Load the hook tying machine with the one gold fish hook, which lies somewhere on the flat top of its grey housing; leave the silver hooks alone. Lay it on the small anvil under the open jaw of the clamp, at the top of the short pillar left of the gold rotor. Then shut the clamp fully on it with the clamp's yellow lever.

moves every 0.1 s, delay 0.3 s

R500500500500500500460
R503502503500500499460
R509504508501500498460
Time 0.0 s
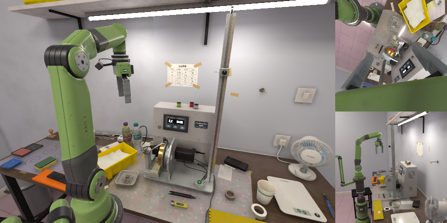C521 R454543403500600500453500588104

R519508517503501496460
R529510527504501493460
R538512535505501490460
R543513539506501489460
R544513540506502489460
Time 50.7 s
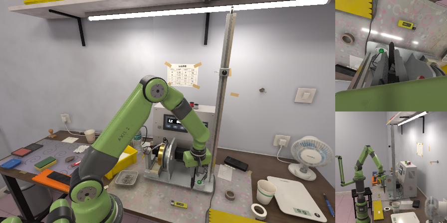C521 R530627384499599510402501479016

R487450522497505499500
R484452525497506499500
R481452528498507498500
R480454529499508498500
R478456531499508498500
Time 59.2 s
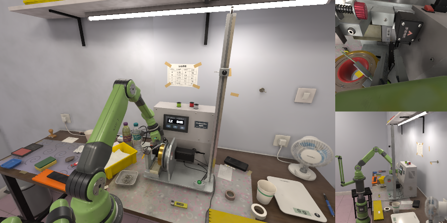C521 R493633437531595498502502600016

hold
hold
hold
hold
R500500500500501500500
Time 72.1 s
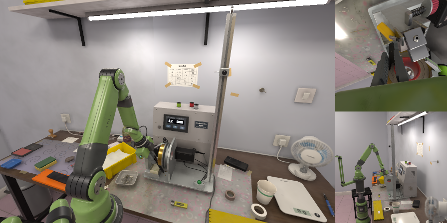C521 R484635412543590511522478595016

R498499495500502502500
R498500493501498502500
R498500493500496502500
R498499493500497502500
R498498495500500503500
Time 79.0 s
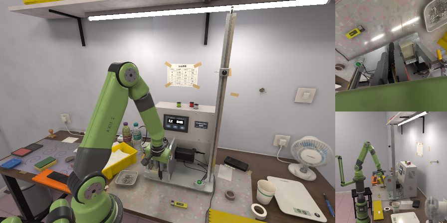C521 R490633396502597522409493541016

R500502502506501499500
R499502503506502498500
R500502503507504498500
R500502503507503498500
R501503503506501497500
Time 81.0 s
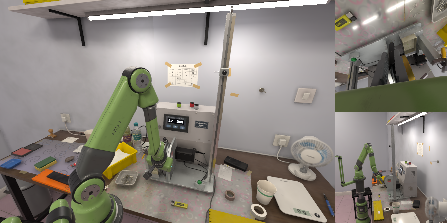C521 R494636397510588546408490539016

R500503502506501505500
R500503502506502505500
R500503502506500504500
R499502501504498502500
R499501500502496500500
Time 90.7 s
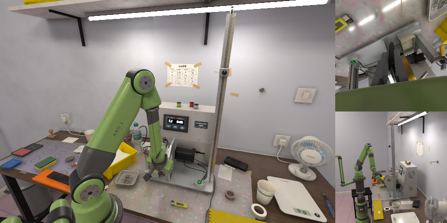C521 R493636397506587549409485538016

R499499500498500500500
hold
R499499500499500500500
R499500500499500500500
hold
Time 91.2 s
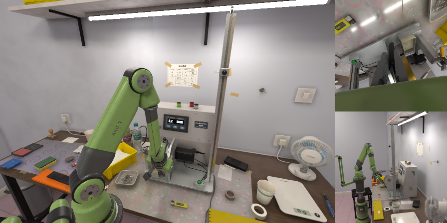C521 R493636397507588547409486539016

R499500499499500501500
hold
hold
R499500500499500500500
hold
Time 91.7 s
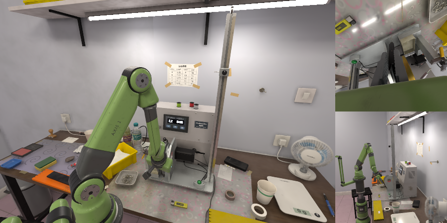C521 R493636396506589545409486539016

hold
R500500499
hold
hold
hold
hold
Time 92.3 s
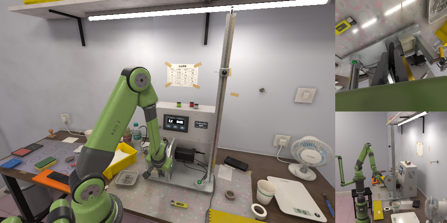C521 R492636396506589545409487539016

R500500500499500501500
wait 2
R499500500499501500500
R499499500
R499499499498500500500
hold
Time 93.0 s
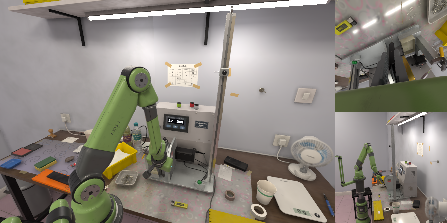C521 R493635396505590544409486539016

hold
hold
R501500501
hold
hold
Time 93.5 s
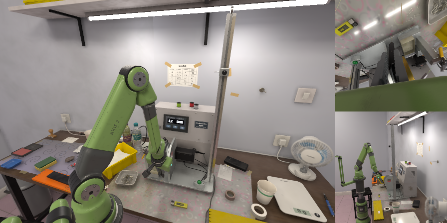C521 R492635396505590542409487540016

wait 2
R500499501
R501498501
R501495501
R501494500
R499495499499497500500
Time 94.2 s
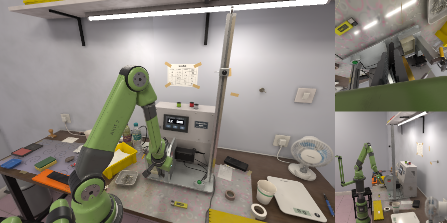C521 R492635396505590542409487540016

R498496498498493500500
R498497497497491499500
R499499496497490498500
R499500495496489497500
R499500494496488497500
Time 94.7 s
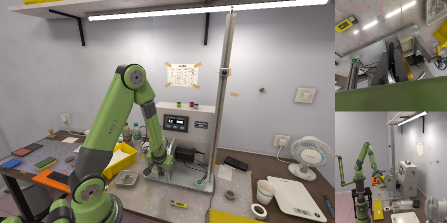C521 R492633396503591541407488534016

R498499494495487497500
R498499493495486497500
R497499492494484497500
R498499491494483496500
R498499491493482495500
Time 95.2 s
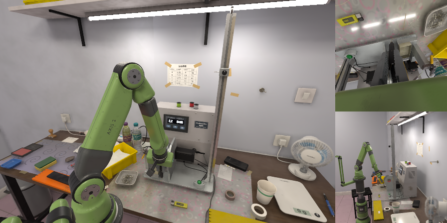C521 R491632393500594534401494515016

R499500490492482495500
R499500489492481495500
R500500489492482496500
R500499489491482496500
R500500488491482495500
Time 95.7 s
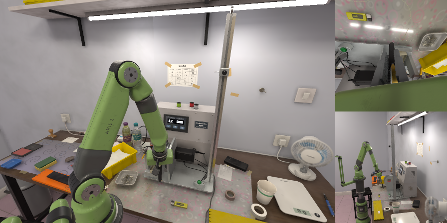C521 R491632389498597522401502485016

R500500488491482495500
R501500488491483495500
R503500488490484495500
R503500488489484495500
R504501488489485495500
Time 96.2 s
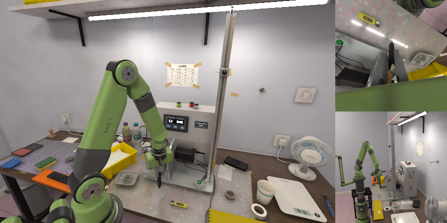C521 R490632383501600508411504454016

R504501489489485494500
R505501489489486494500
R506501490488485494500
R508502490488486494500
R508503491489487493500
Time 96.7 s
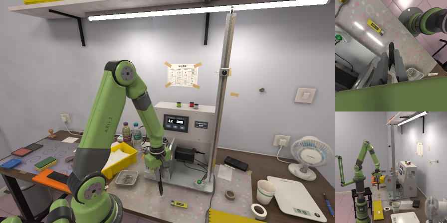C521 R492632377510599490427501432016

R509503492489487492500
R510503493489487492500
R510504494490487492500
R510504494490487492500
R511504496491487491500
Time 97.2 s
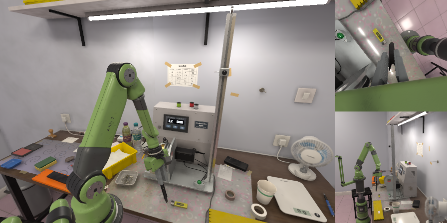C521 R496633372526593475444493417016

R512505497492488491500
R512506498492488491500
R512506499493488491500
R512506502494488490500
R512506504496488490500
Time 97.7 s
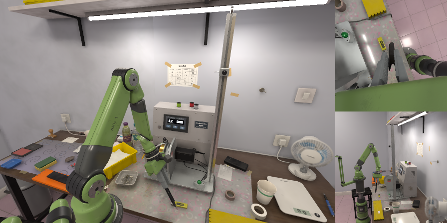C521 R502635370545584468462486409016

R512507506498488491500
R513508509500488491500
R512509511501488491500
R511510512503488491500
R510509513504489492500
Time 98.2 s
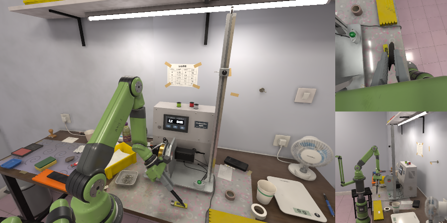C521 R508639371564572474479483404016

R509508513505491493500
R508507513506492494500
R507506512507493495500
R506506511506494496500
R504506510506495496500
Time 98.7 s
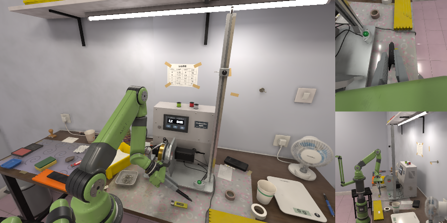C521 R513643378577563490495491401016

R503506506504496498500
R502507502
R500507500500500500500
R498507501
R495508501500501500500
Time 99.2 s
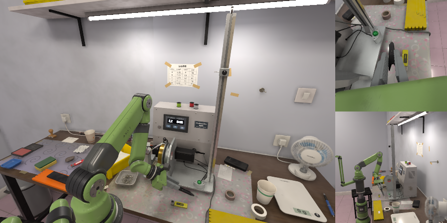C521 R516646382581559503504500400016

R494510501
R494512501500502502500
R494513502500503502500
R494514503500504502500
R494514504500504501500
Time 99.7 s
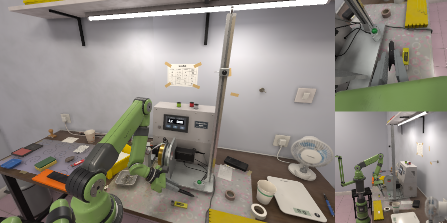C521 R514650382582557502503500400016

R494515505500505501500
R495515506500506501500
R497513506500506502500
R498512506500506502500
R498511505500505501500
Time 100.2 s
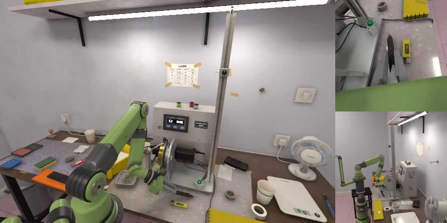C521 R511657384581558496495500400016

R498509504500503500500
R499506502
R500503501501501501500
R500501501
hold
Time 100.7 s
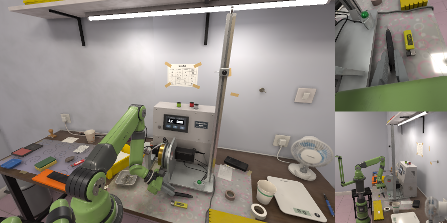C521 R510662387580558489486500401016

hold
R500502500
R500503500
hold
R500502500499500500512
hold
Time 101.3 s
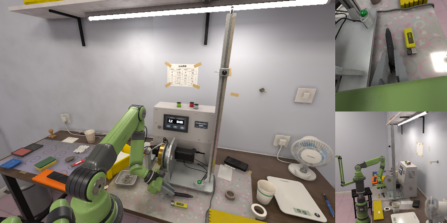C521 R510663387580559488485501401016

R500501500500500500500
hold
hold
R500498500
R500495500
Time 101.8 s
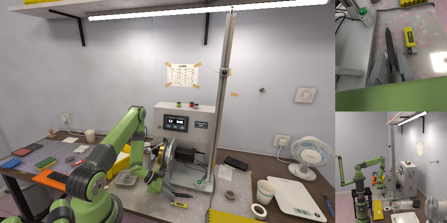C521 R510664387580559488485500401028

R499491499
R498488498499500500500
R493489493496503503500
R487492487493506506500
R482496482492510510500
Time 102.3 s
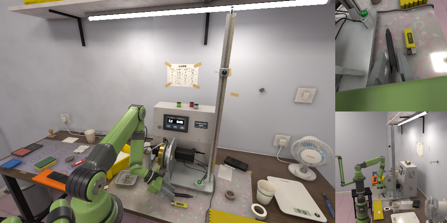C521 R510661387580559488485500401028

R479499479491512512500
R477501479491513513500
R476501480492513514500
R475500483495514514500
R475499486497515514500
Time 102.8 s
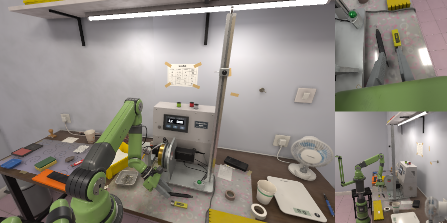C521 R502659379568567470473485405028

R476500490500516513500
R478500494502517513500
R479500496503518512500
R479501498503518511500
R479501500504518511500
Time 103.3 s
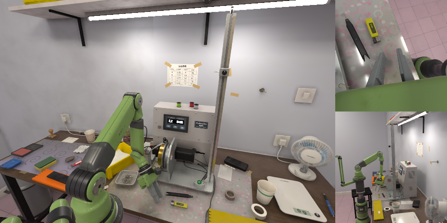C521 R490659372541578452455472415028

R479501502505518511500
R481501504506517510500
R482501505507518509500
R483501506507518509500
R484501507507518509500
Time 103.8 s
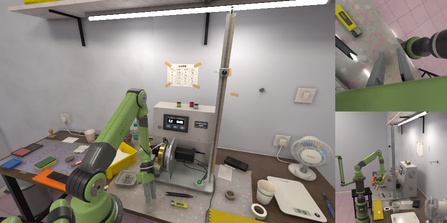C521 R479659372509587451437467430028

R485501509508518508500
R487501510509517507500
R488501511509518507500
R489501512509518506500
R492501513508518505500
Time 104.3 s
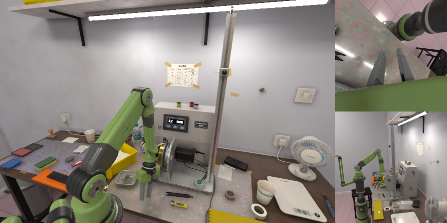C521 R471659376484592464423465447028

R494500513508519504500
R497500514507520503500
R498500513507520502500
R500500514506520502500
R502500514506520501500
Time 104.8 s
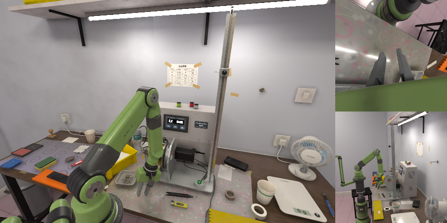C521 R467660382467593486412464469028

R504500514505520501500
R505500513505520500500
R506500513505520500500
R507500513505520500500
R508500512504521500500
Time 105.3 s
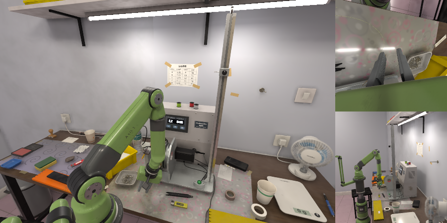C521 R468660389464593507407464497028

R510500512504521500500
R511500511503521500500
R511500511503521499500
R512500510503520499500
R513501510504520498500
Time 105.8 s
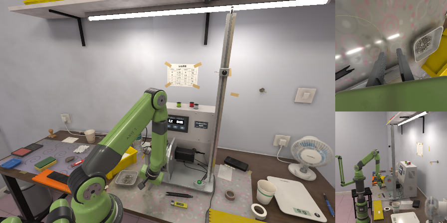C521 R472660395471592526411464527028

R514501509504520498500
R514500508504521497500
R515499507504521497500
R515499506504520496500
R515500506504519496500
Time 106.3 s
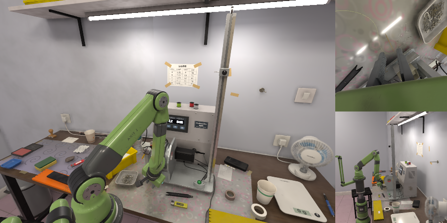C521 R478660400485591540425463555028

R513500505503517496500
R512499504503514497500
R510499502503512497500
R508499501502510497500
R506499501501507497500
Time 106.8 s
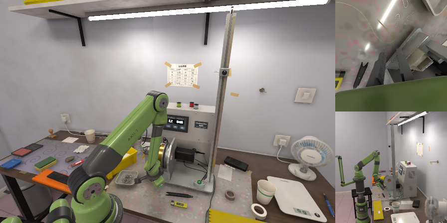C521 R485660403505588547444464574028

R504499501501504498500
hold
hold
hold
hold
